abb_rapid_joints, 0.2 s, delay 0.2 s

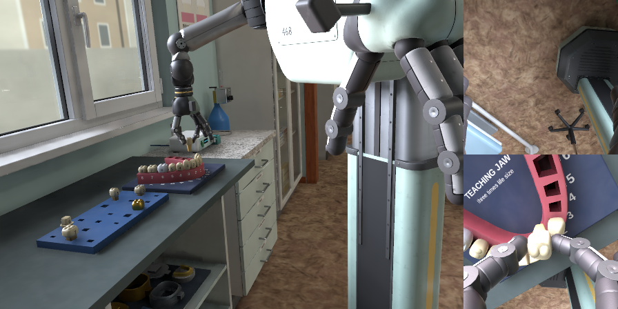R joints 76 120 -98 115 -69 -3 -106, 185 -602 135, 0 0 -100, -98 -18 0, 17, tips 0 -19 145, 23 83 143, 0 16 146, -23 78 145. L joints 2 130 -9 130 -58 25 -136, 353 433 313, 0 0 -100, 0 -100 0, 126, tips 0 76 145, 23 -74 147, 0 -74 147, -23 -74 147. Torso joints 784. Base. Camera 613 668 403, -41 -88 -24, -90 43 -7
T_ROB_R: MoveAbsJ [76.4,119.8,-98.4,115.3,-68.8,-2.5,-105.8], vmax, fine, tool0;
T_ROB_R: g_MoveTo 17.1;
T_ROB_R: Set_thumb [0.0,-19.2,144.5];
T_ROB_R: Set_index [23.0,83.2,142.7];
T_ROB_R: Set_middle [0.0,15.6,146.4];
T_ROB_R: Set_ring [-23.0,77.6,145.4];
T_ROB_L: MoveAbsJ [1.9,129.6,-9.2,130.2,-57.9,25.5,-136.4], vmax, fine, tool0;
T_ROB_L: g_MoveTo 126.1;
T_ROB_L: Set_thumb [0.0,75.7,144.9];
T_ROB_L: Set_index [23.0,-74.1,146.5];
T_ROB_L: Set_middle [0.0,-74.1,146.5];
T_ROB_L: Set_ring [-23.0,-74.1,146.5];
Set_torso [783.6];
Set_base [0.0,0.0,0.0];

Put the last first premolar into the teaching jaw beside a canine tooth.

T_ROB_R: MoveAbsJ [75.2,122.2,-99.2,113.8,-67.1,-1.8,-112.4], vmax, fine, tool0;
T_ROB_R: g_MoveTo 2.3;
T_ROB_R: Set_thumb [0.0,-11.0,141.8];
T_ROB_R: Set_index [23.0,77.6,145.4];
T_ROB_R: Set_middle [0.0,2.6,141.3];
T_ROB_R: Set_ring [-23.0,77.1,145.6];
Set_base [0.0,0.1,0.0];
